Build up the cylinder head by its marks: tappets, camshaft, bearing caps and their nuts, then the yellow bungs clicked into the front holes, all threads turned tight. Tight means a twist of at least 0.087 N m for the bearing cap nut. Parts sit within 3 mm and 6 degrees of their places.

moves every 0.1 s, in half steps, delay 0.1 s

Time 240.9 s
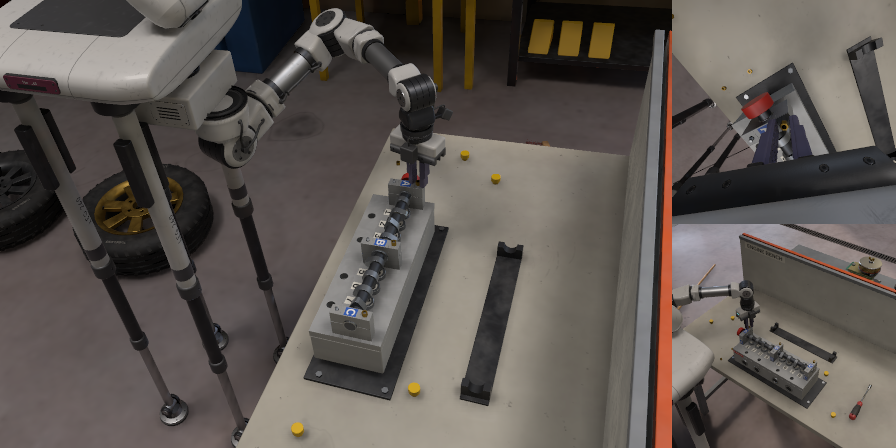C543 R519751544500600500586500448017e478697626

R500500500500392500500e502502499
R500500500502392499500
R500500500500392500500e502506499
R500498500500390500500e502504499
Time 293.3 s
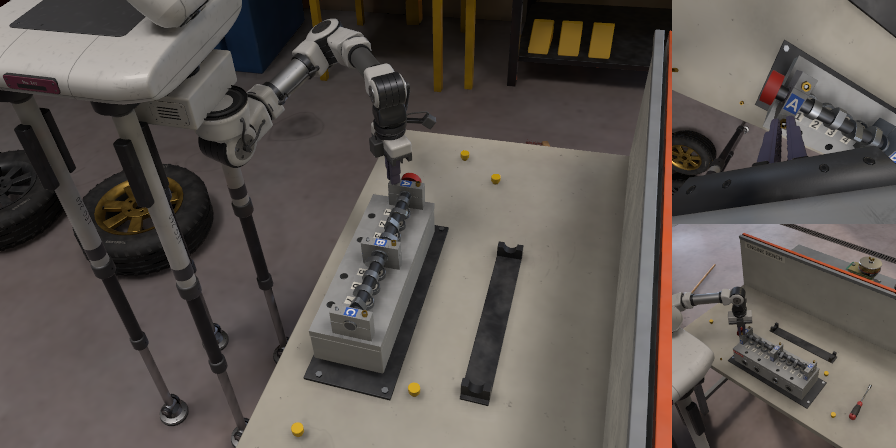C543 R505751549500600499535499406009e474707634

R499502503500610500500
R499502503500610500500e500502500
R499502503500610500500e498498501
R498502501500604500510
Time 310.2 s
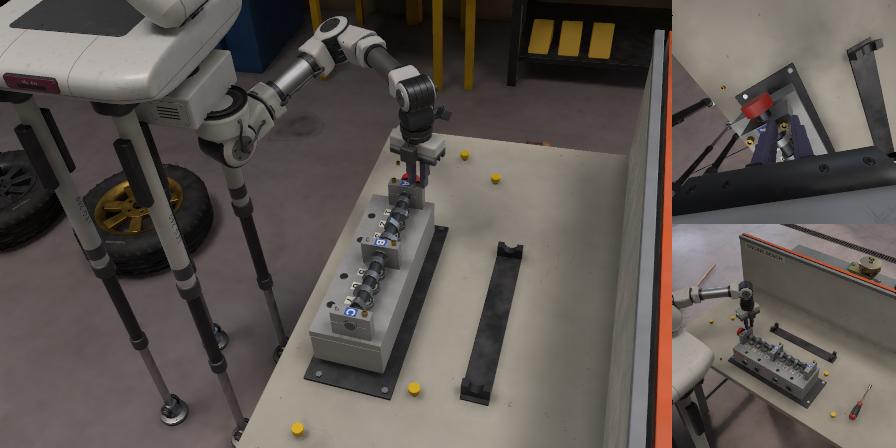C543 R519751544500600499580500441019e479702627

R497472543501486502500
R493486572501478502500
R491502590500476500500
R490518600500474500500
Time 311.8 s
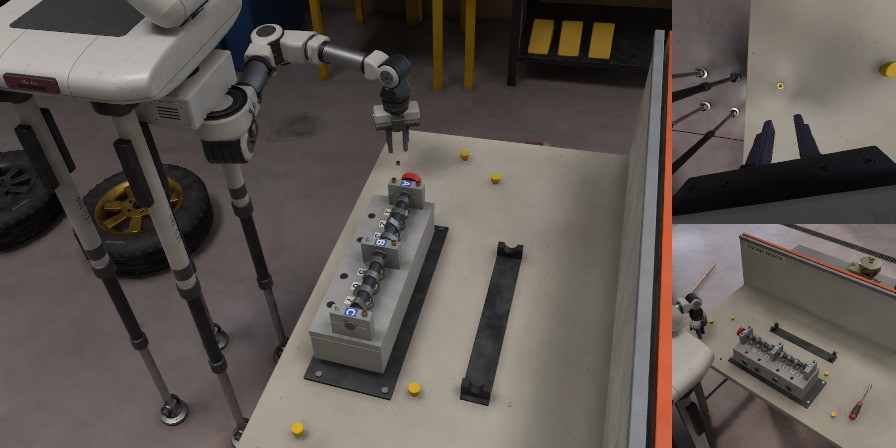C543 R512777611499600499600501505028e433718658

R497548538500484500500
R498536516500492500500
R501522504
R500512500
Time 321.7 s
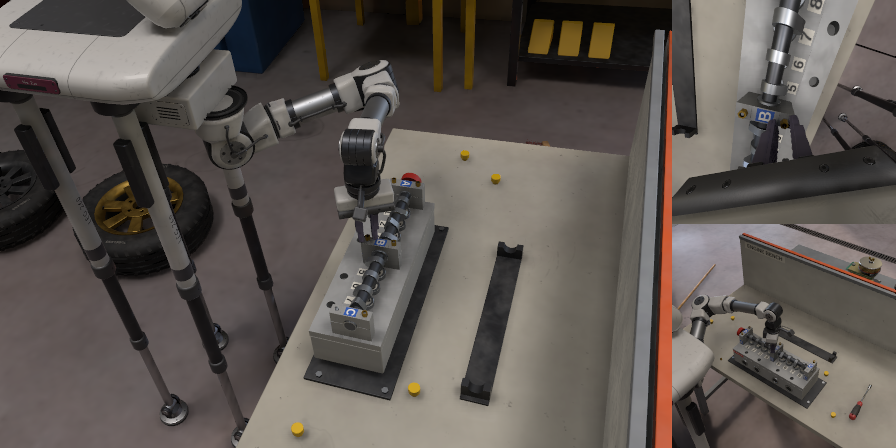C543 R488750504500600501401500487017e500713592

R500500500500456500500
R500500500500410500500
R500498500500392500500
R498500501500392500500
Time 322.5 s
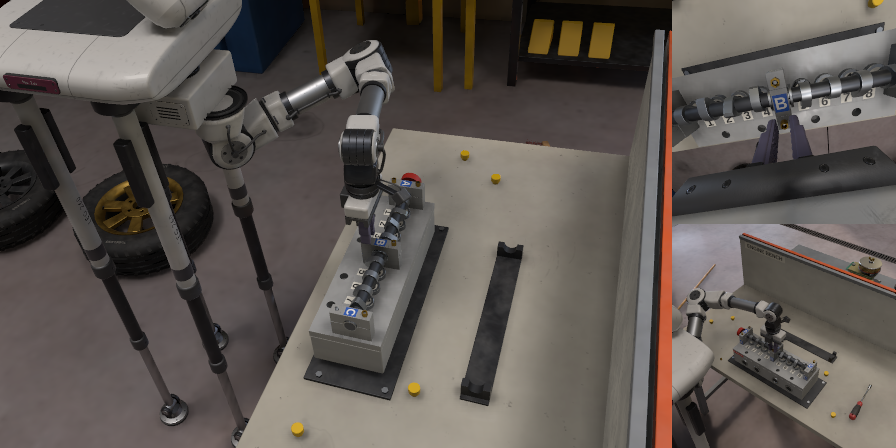C543 R488750504500600500478500402017e496702594

R500500500500392500500e491478501
R500500500500392500500e497492499
R500500500500390500500e502504499
R500500500502390499500e501502502
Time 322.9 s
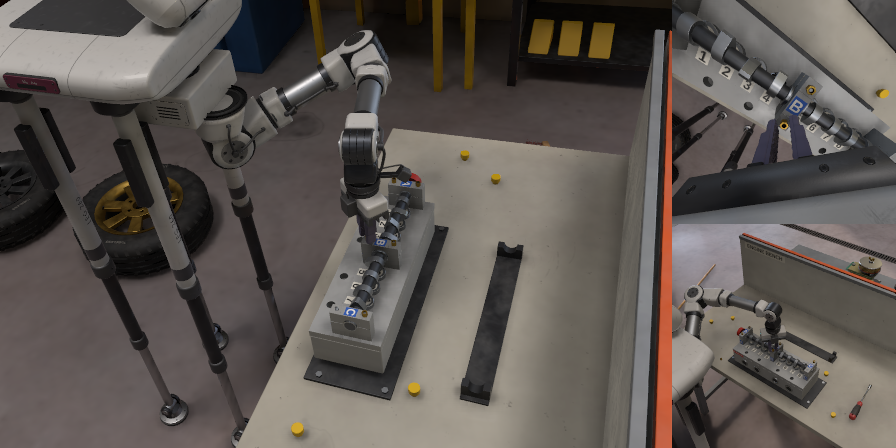C543 R488750504500600500546500411017e494696595

R500500500500392500500e501504497
R500500500500392500500e500500500
R500500500500392500500e497492499
R500500500502390499500e499496498
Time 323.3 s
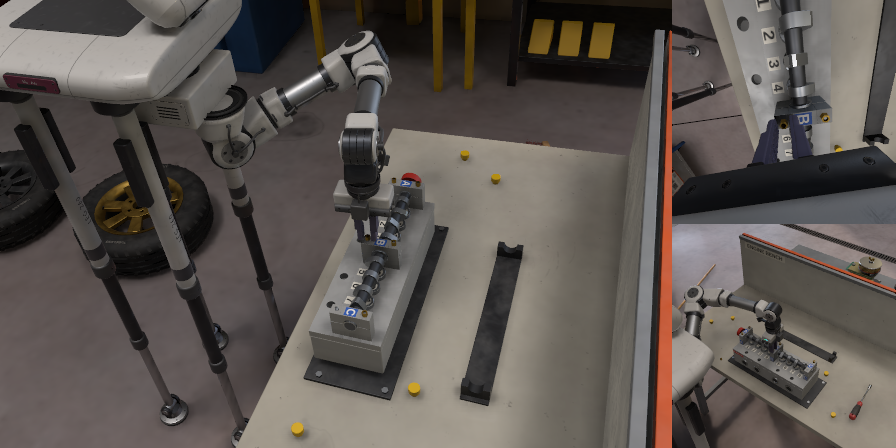C543 R488750504500600500596500472017e494697595

R500500500502390499500e500500500
R500500500500392500500e502506499
R500500500500392500500e500500500
R500500500500390500500e501504502
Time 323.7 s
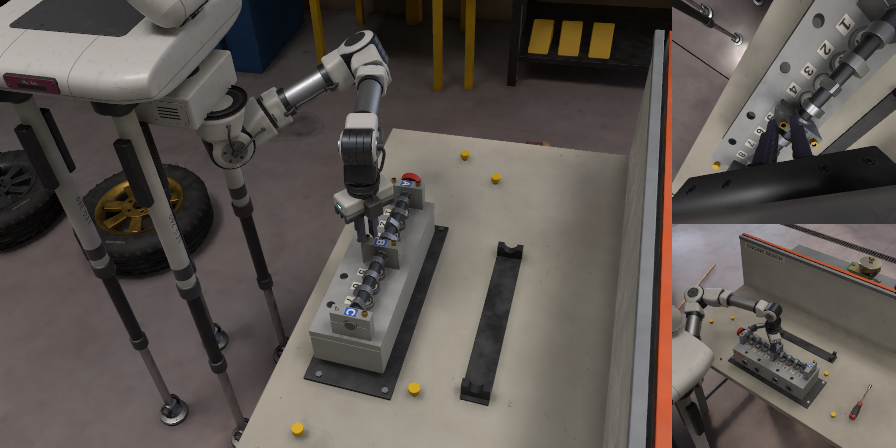C543 R488750504500600500587500550017e494696595

R500500500500390500500e496492501
R500500500500392500500e500500500
R500498500502392499500e499496498
R500500500503390501500e503506498
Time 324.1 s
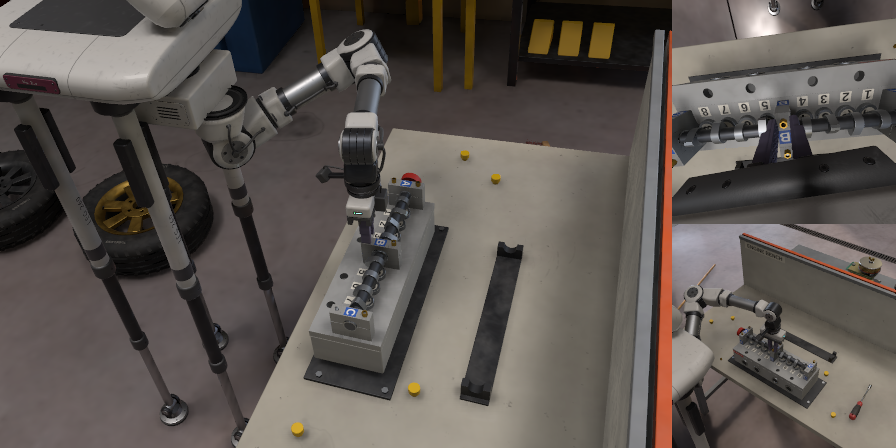C543 R488750504500600500524500597017e494696595

R500500500500390500500e499498498
R500500500500398500483e503508501
R500500500500436500500e506514498
R500500500500484500500
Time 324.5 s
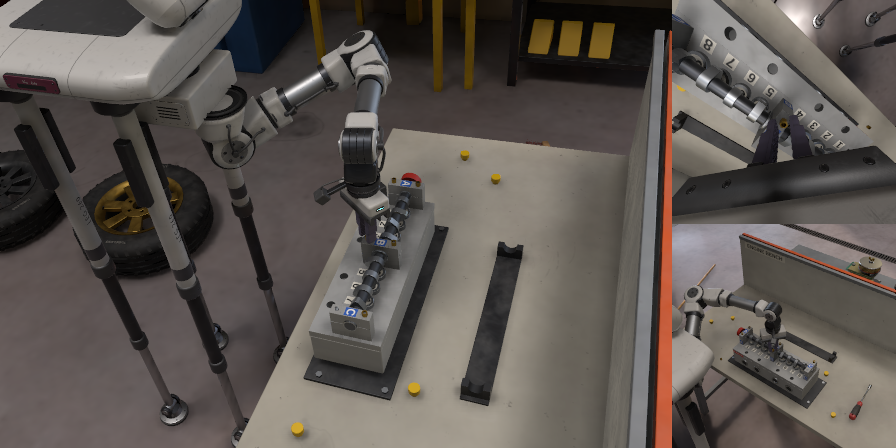C543 R488750504499600500443500582017e494697595

R500500500500542500500
R500500500500588500500
R500500500500608500500e514542493
R500500500500610500500
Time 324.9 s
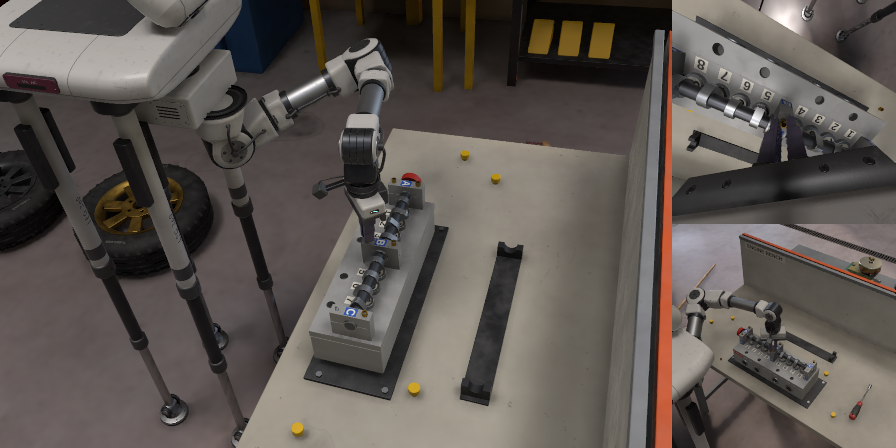C543 R488750504500600500478500598009e496701595

R500500500498610501500e507522496
R500500500498610501500e501506502
R500500500498610501500e501504502
R500500500498610501500e498496501
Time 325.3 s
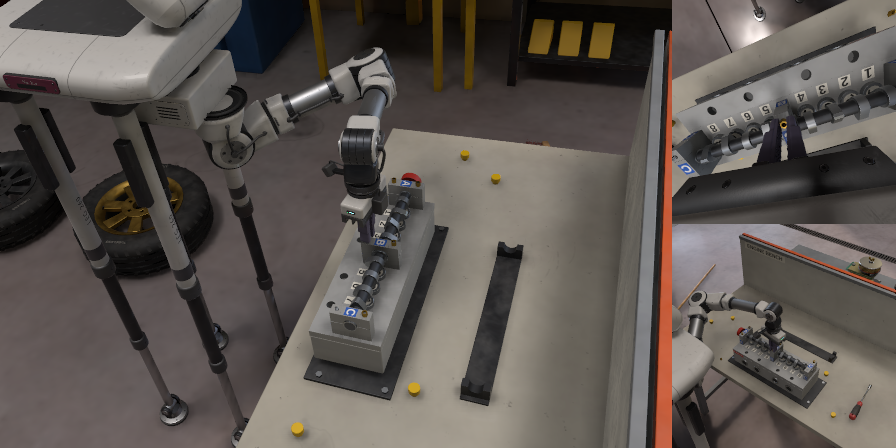C543 R488750504500600500556500583009e498706594

R500500500498610501500
R500500500498610501500e501504502
R501500502498610501500e499500503
R501500502498610501500e500502500
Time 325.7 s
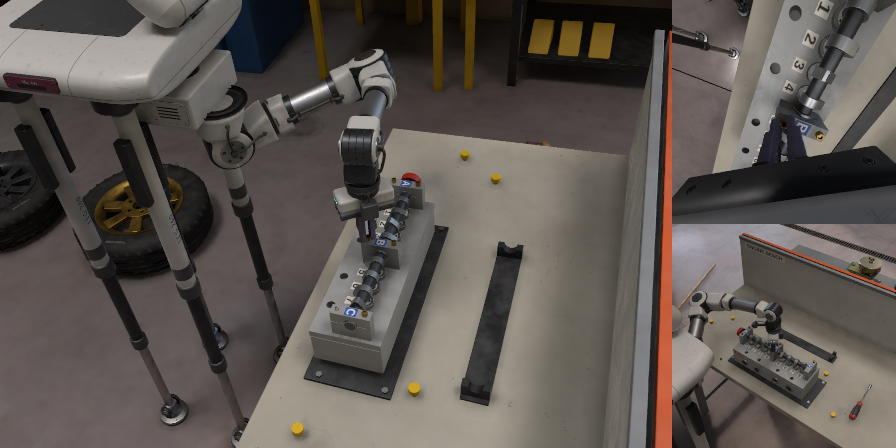C543 R488750504499600500596500526009e498707594

R501500502500610500500e498496501
R501500502500610500500
R501500502498610501500e498494504
R501500502498610501500
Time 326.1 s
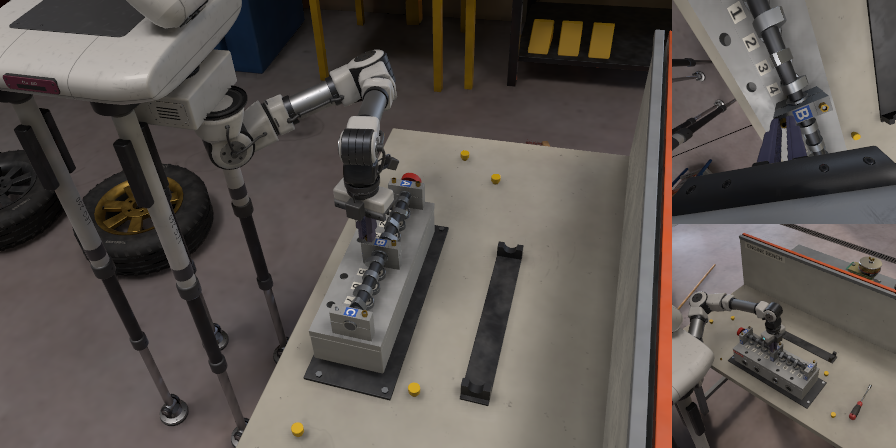C543 R488750504500600500585500448009e498707593

R501500502500610500500e498494501
R501500502500610500500e498494501
R501502502498610501500
R503502501498610501500e499500503
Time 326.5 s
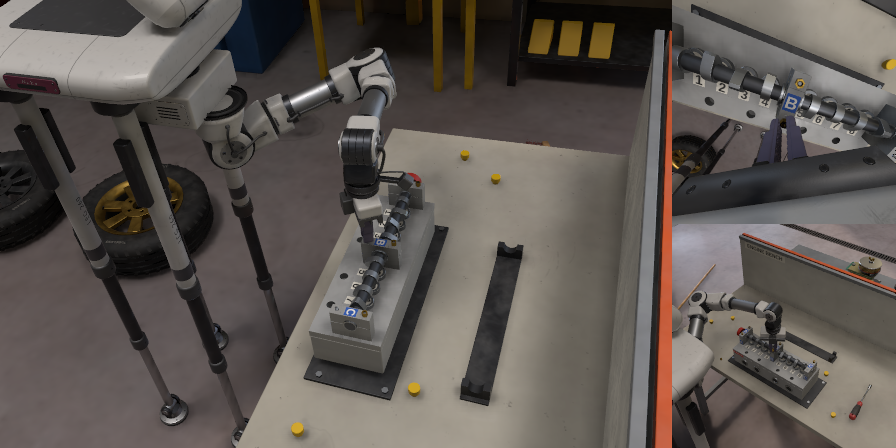C543 R488750504499600500521500402009e498706594

R503502501500610500500
R503502501499610498500e498494501
R502502499497610499500e498494504
R502502499497610499500
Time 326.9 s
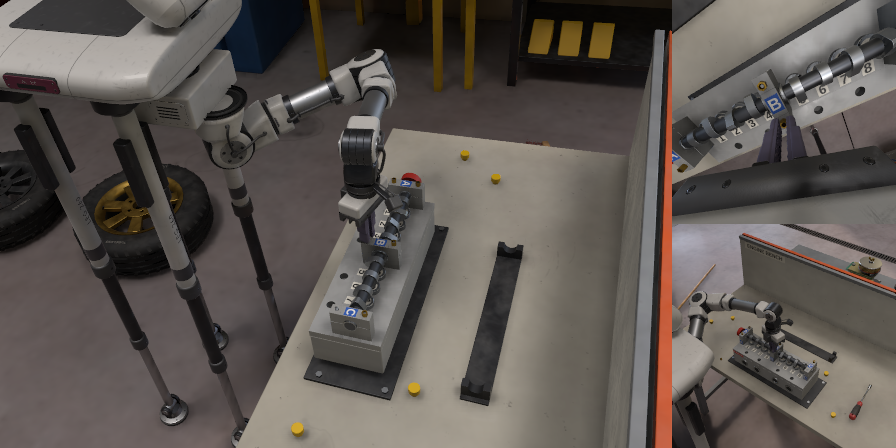C543 R488750504499600500435500424009e498707594

R502502499498610501500
R502502499500604500510
R502502499500566500508
hold
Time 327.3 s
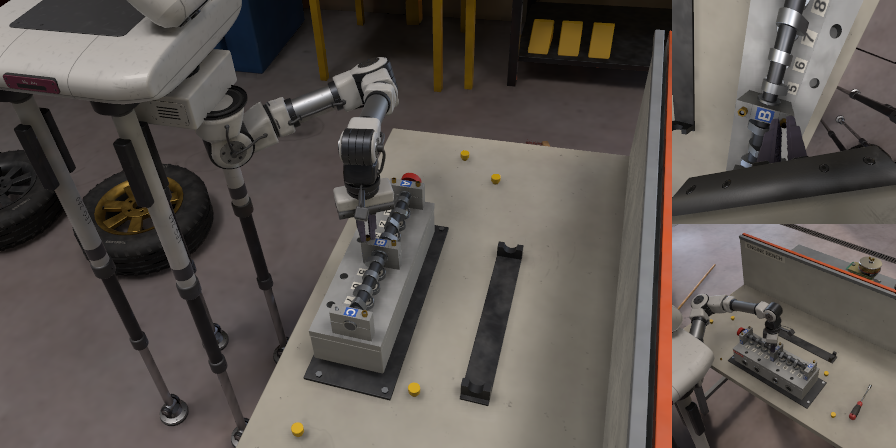C543 R488750504500600501401500490009e499711593

hold
hold
R500500500
hold
hold
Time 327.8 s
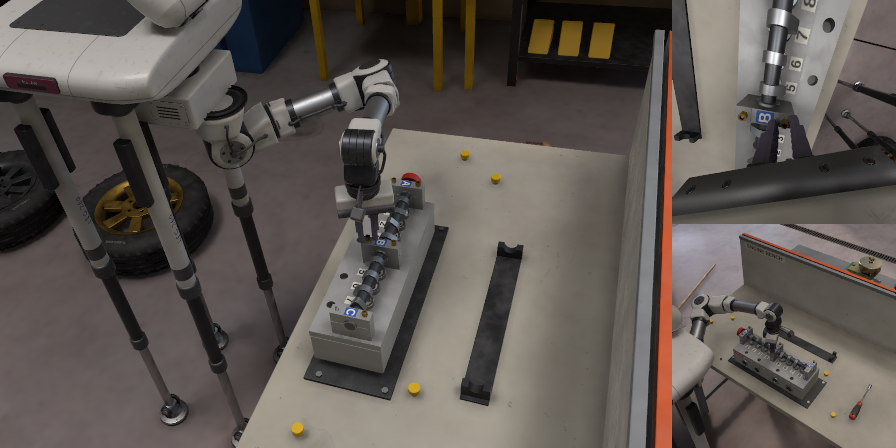C543 R488751504499600500400499493017e500713592

hold
R500500500500456500500
R500500500500412500500
R500500500500394500500
R500500500500392500500
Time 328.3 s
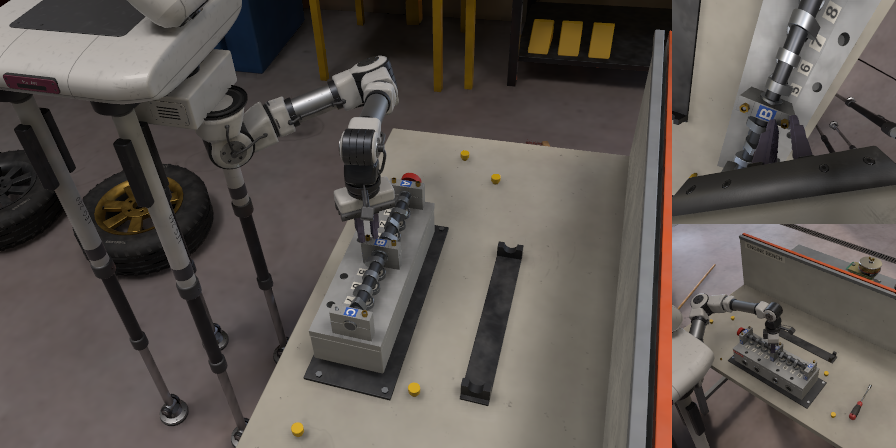C543 R488750504499600500407499463017e499710593

R500500500502390499500e487456509
R498500501502390499500
R500498500500392500500
R500500500500392500500
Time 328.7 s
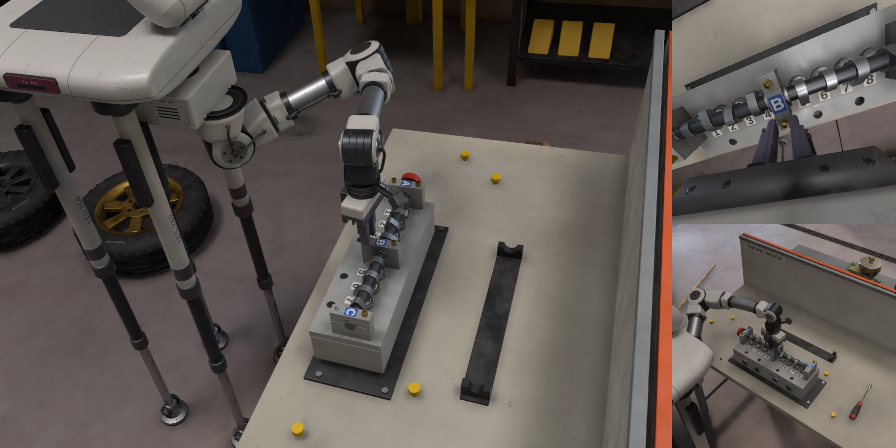C543 R488750504500600500463500407017e496701595

R500500500500390500500e494484502
R500500500500390500500e496492501
R500500500500392500500e502506499
R500500500502392499500e500498500
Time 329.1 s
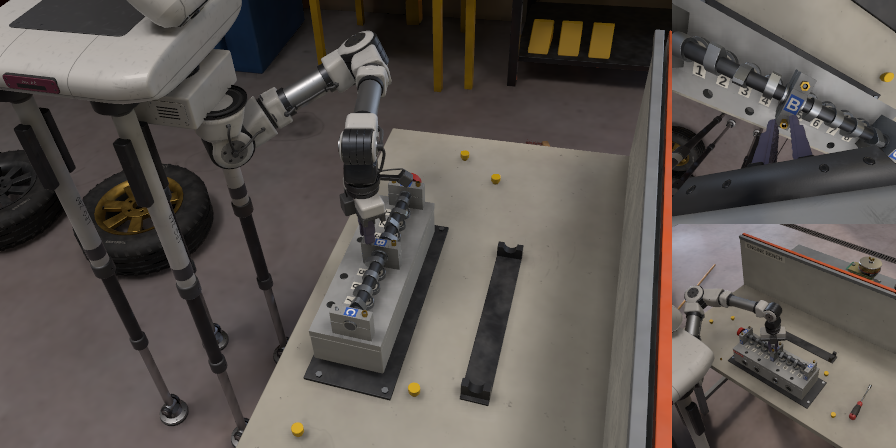C543 R488750504500600500541500409017e494696595

R500500500500392500500e500498500
R500500500500390500500e498496501
R500500500500390500500e502506499
R500500500503392501500e502502499
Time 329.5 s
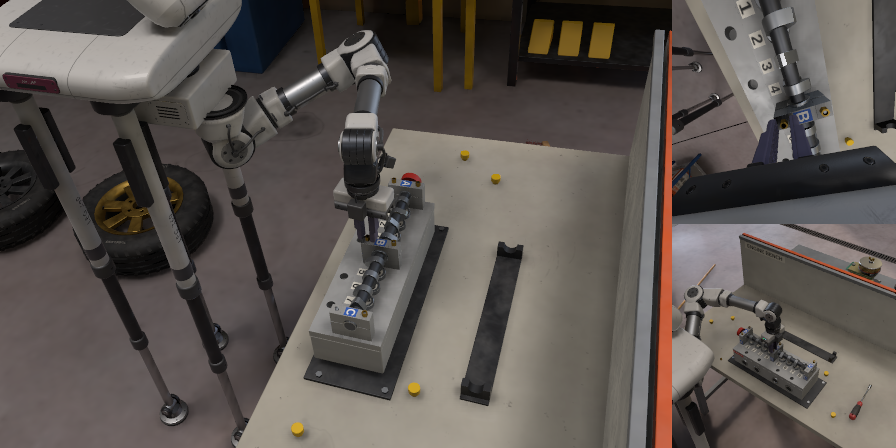C543 R488750504500600500594500466017e494696595

R500500500501392502500e502504499
R500500500500390500500e500502500
R500500500502390499500e496490501
R500500500502392499500e499496498
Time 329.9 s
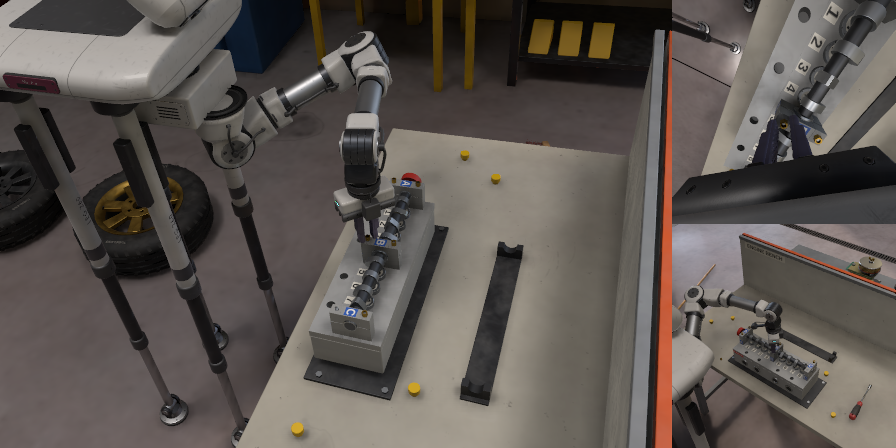C543 R488750504499600500590501545017e495697595

R500500500502392499500e500498500
R500500500500390500500e502506499
R500500500500390500500e499500498
R500500500502392499500e502504499
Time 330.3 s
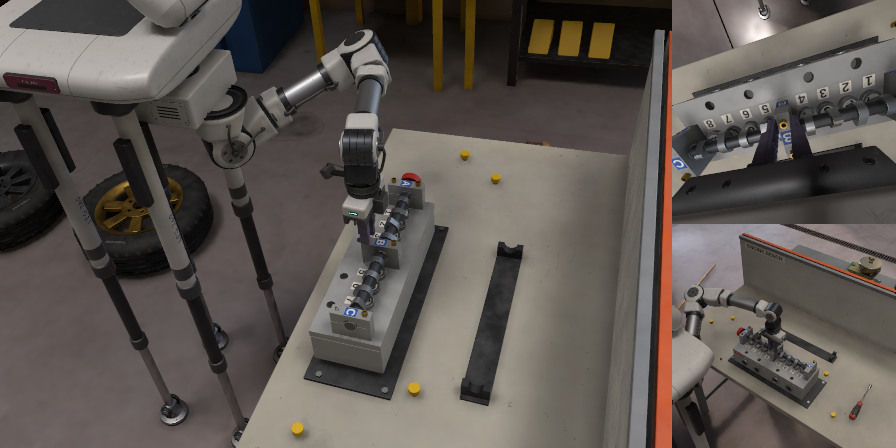C543 R488750504499600500530500595017e494696595

R500500500502392499500e497492499
R500500500500398500483e502504499
R500500500500436500500e504512499
R500500500500484500500
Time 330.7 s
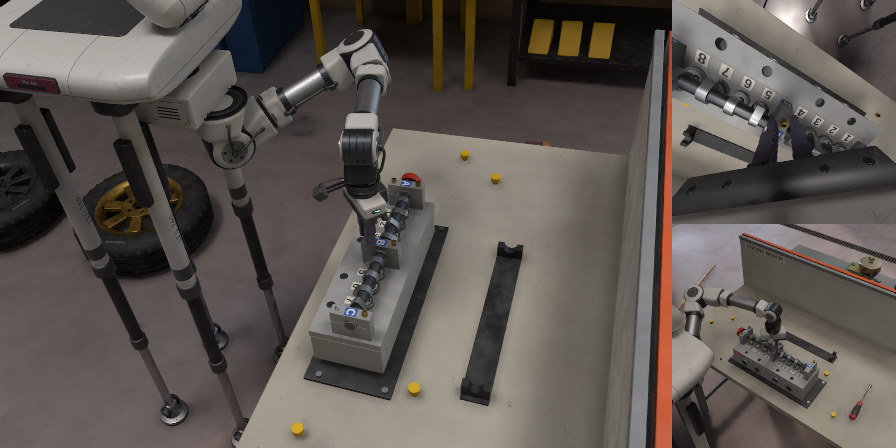C543 R488750504500600500454500589017e494696595

R500500500500540500500
R500500500500584500500
R500500500500606500500e516542494
R500500500500610500500
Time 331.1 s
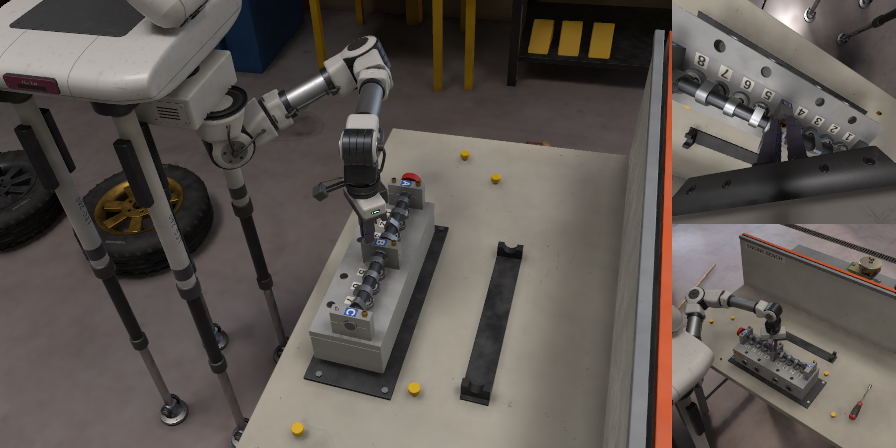C543 R488750504499600500473500596009e496701595

R500500500498610501500
R500500500498608501500e502508503
R500500500498608501500
R500500500498608501500e499500503
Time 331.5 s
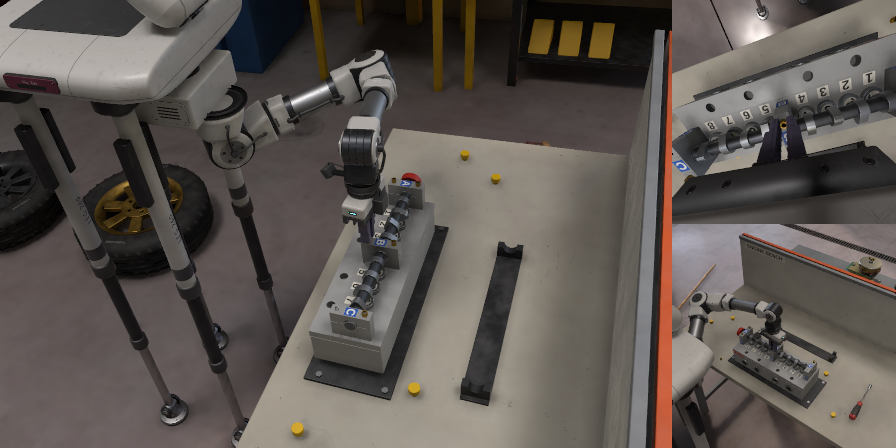C543 R488750504500600500551500586009e498707594

R500500500498610501500e498498501
R500500500498610501500e500502500
R501500502498608501500e498496501
R501500502498608501500
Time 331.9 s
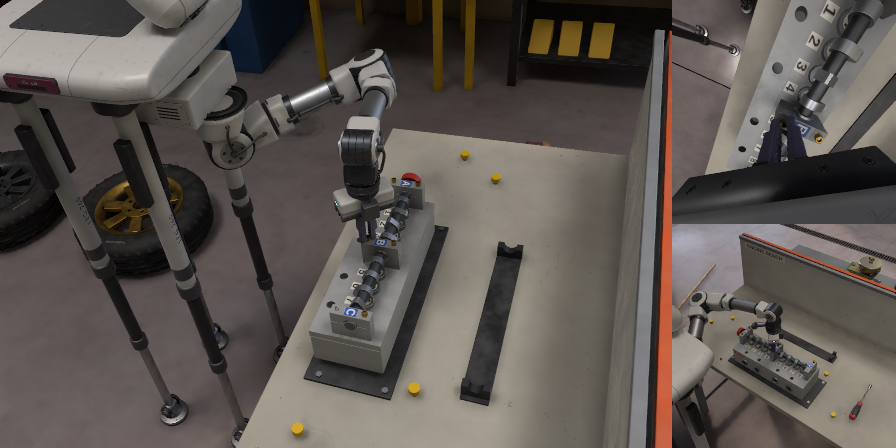C543 R488751504500600500597500522009e498707594

R501500502498610501500e498494504
R500500500498610501500
R501500502500608500500e502506499
R501500502500608500500e498494501
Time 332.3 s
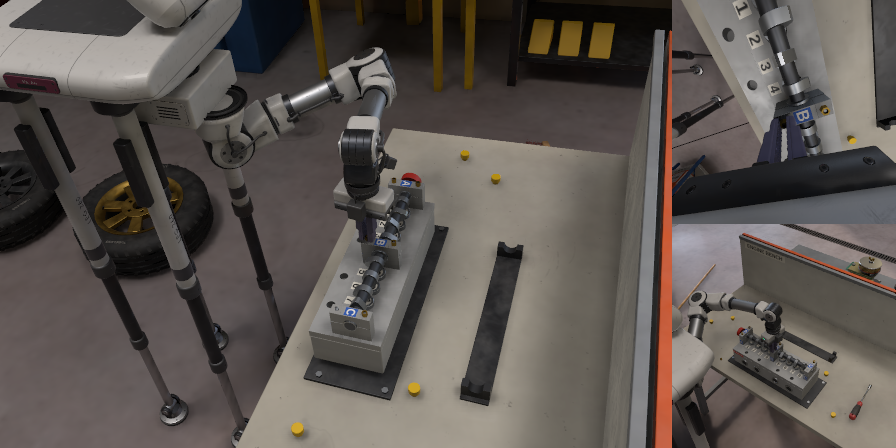C543 R488751504499600500584500445009e498707594

R501500502500608500500
R501500502498610501500e497492502
R501500502498610501500
R501500502500608500500e502506499
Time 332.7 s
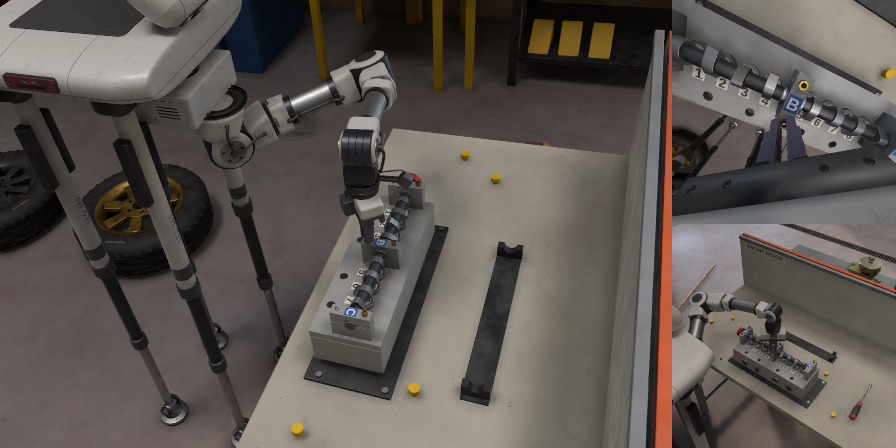C543 R488751504499600500518500402009e498707594

R500500500500608500500e500496500
R500500500500608500500e501500502
R500500500498610501500e497490502
R500500500498610501500
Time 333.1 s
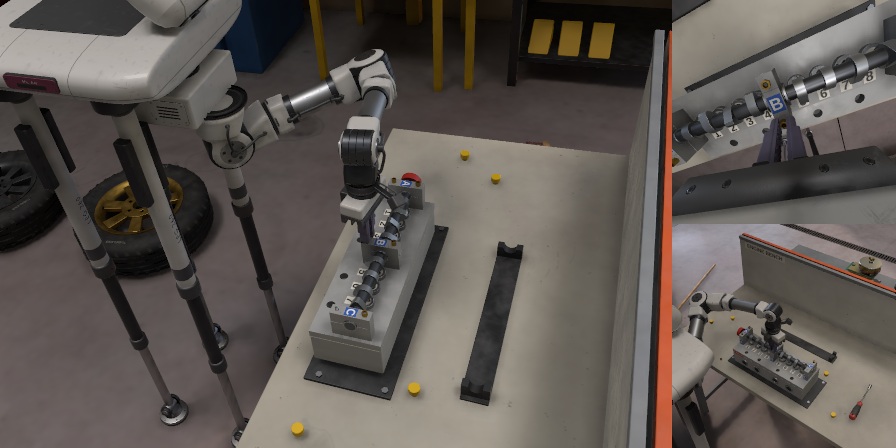C543 R488751504499600500442500418009e498708594

R500500500498608501500e505518497
R500500500498602501510
R500500500497566499508
hold
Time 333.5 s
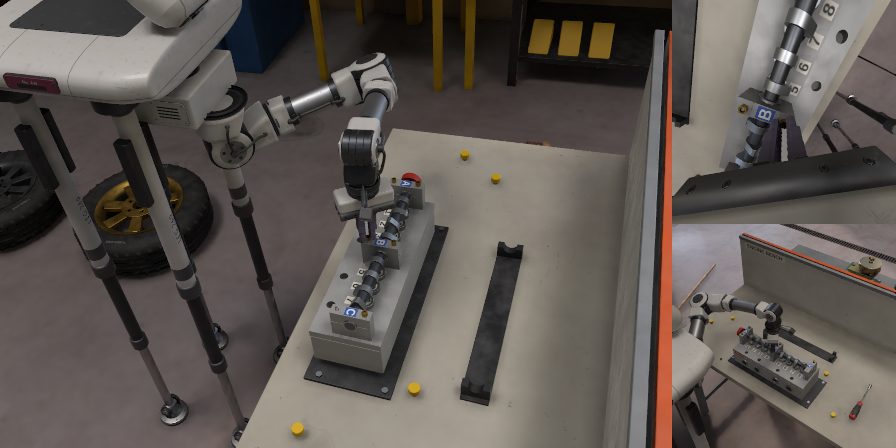C543 R488751504499600501403500475009e499710593

hold
hold
hold
hold
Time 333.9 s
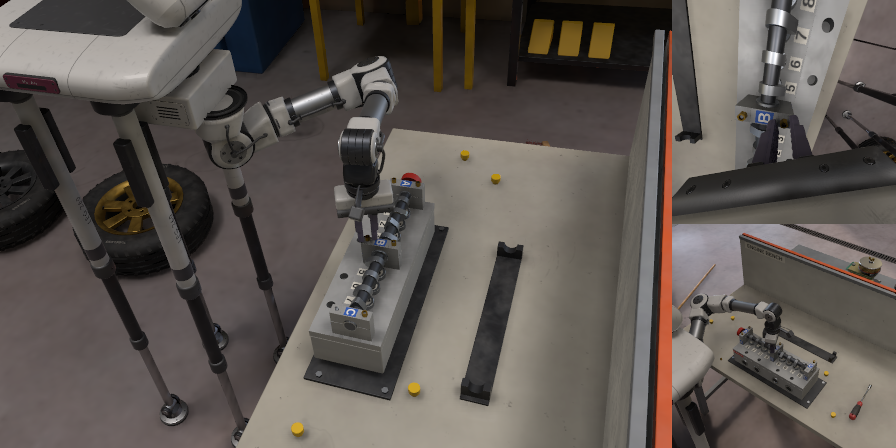C543 R488751504500600500400500494017e499711593

hold
R500500500501456502500
R500500500503412501500
R500500500502392499500
R500500500502390499500
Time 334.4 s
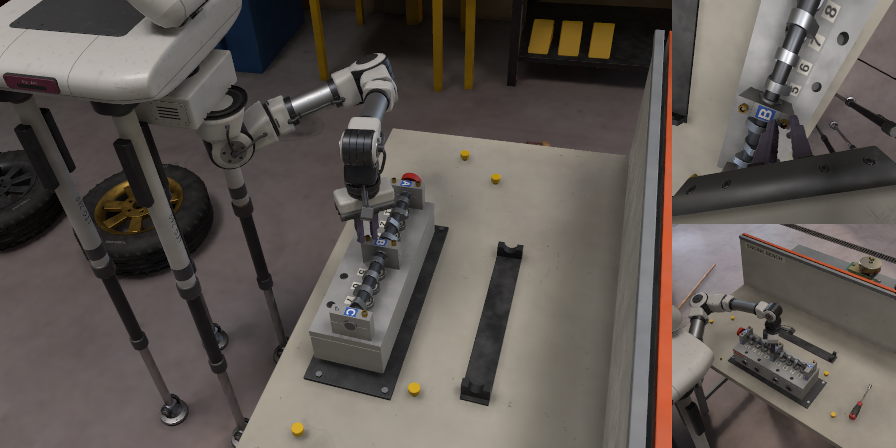C543 R488751504499600500404499473017e498708593

R500500500500392500500
R502500499500392500500
R500500500500390500500e483454507
R500500500500390500500e489472505
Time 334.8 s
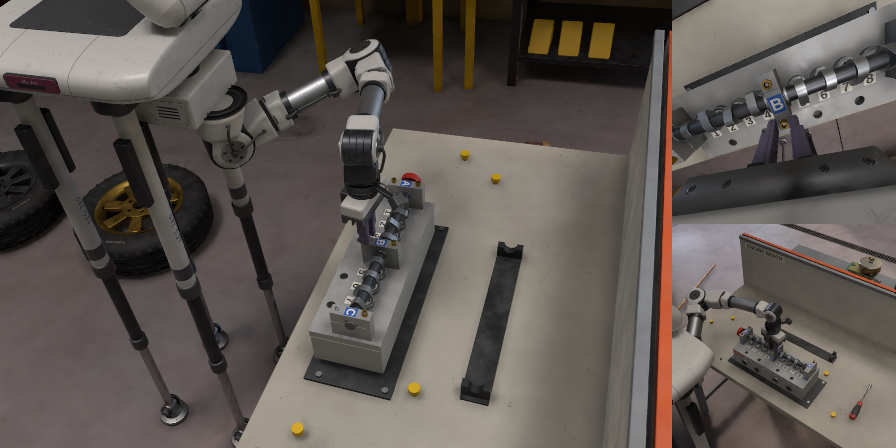C543 R488751504500600500453500412017e496701595

R500500500502392499500e497490502
R500500500500392500500e502506499
R500500500500392500500e500502500
R500500500500390500500e497492502
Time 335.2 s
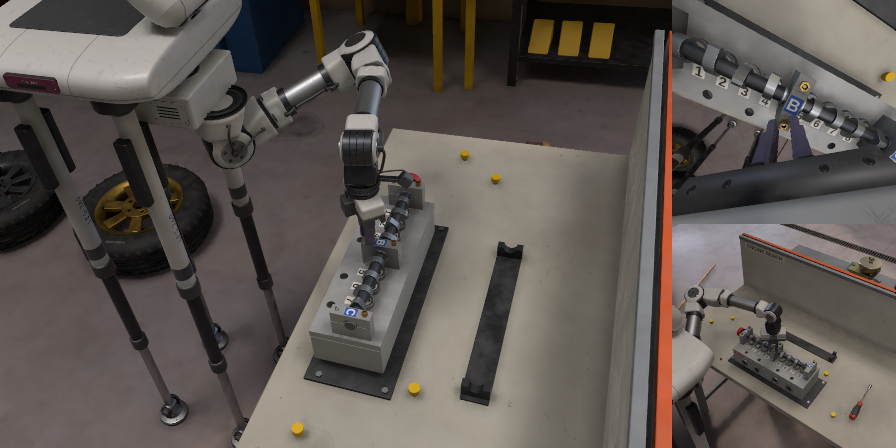C543 R488751504500600500531500405017e495697595

R500500500502390499500e500498500
R500500500502392499500e500500500
R500500500500392500500e502506499
R501498502500390500500
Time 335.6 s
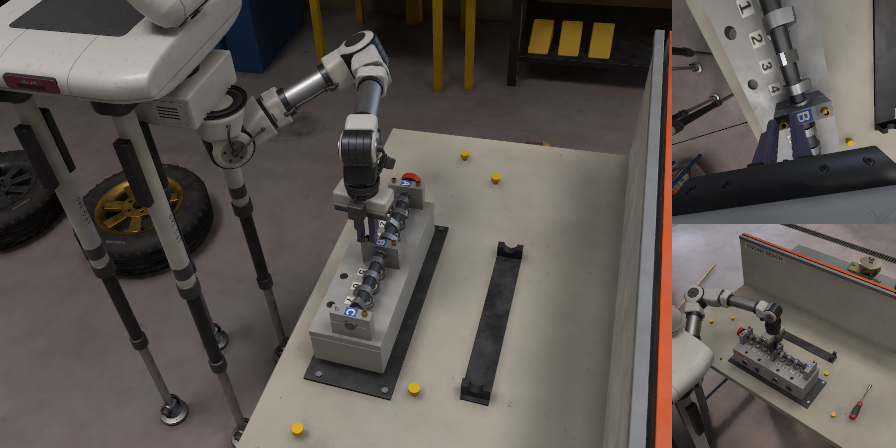C543 R488751504500600500594500466017e494696595

R500500500500390500500e500500500
R500500500500392500500e500500500
R500500500500392500500e503510498
R500500500502390499500e499498498
